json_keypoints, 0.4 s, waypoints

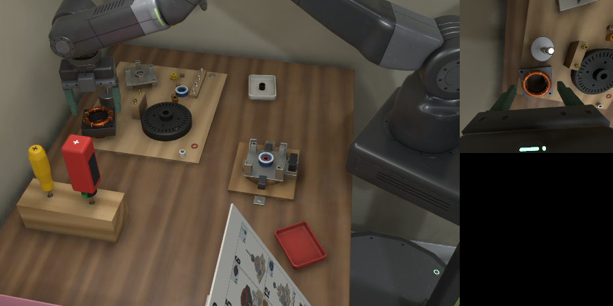R 694 334 877, 0 0 -100, -74 -68 0, 86. Camera -86 896 1633, 42 -58 -70, -81 -59 1
{"arm": {"points": [693.8, 334.5, 996.6, 733.0, 370.2, 876.6, 655.1, 298.6, 876.5]}}

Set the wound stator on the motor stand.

{"arm": {"points": [693.9, 334.8, 954.9, 733.1, 370.6, 835.0, 655.2, 298.9, 834.8]}}
